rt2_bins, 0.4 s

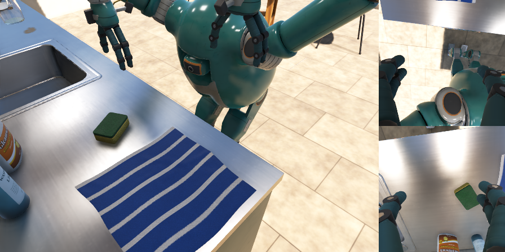R 443 -22 174, 1 1 -100, 7 100 1, 116, tips 0 -68 146, 12 66 147, -12 66 147. L 268 276 224, 0 0 -100, 6 -100 0, 117, tips 0 68 146, 12 -66 147, -12 -66 147. Camera 719 614 497, -47 -55 -69, -73 68 -4

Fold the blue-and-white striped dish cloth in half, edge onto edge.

0 141 152 115 136 127 80 74 128 133 128 128 118 128 128 118 128 163 150 108 128 129 173 73 128 122 128 128 138 128 128 138 128
